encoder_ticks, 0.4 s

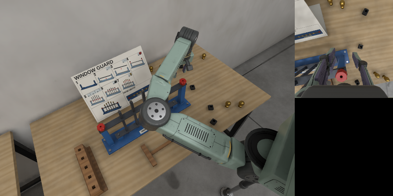R joints -23 108 78 102 79 89 132, 682 -274 207, 18 -11 -98, -55 -84 0, 50. Torso joints 595. Base. Camera 350 318 874, 43 -42 -80, -78 -62 -9
1787,3274,2940,3203,2952,3063,3551,50,595,0,0,2048

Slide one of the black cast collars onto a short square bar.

1914,3220,3025,3151,2961,3057,3585,50,595,0,0,2048
